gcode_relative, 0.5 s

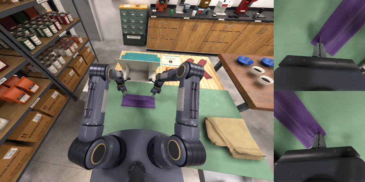R 512 -158 829, -22 18 -96, 72 -63 -28, 2. L 535 124 830, -24 -13 -96, -84 -47 27, 2. Base. Head 0 55. Camera 47 0 1589, 57 0 -82, 0 -100 0

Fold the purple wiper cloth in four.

T1 G91 G1 X3.5 Y-0.2 Z-4.8 A0.0 B-0.4 C0.0 S4.0
T2 G91 G1 X5.1 Y0.4 Z-5.1 A-0.1 B0.1 C-0.1 S0.0
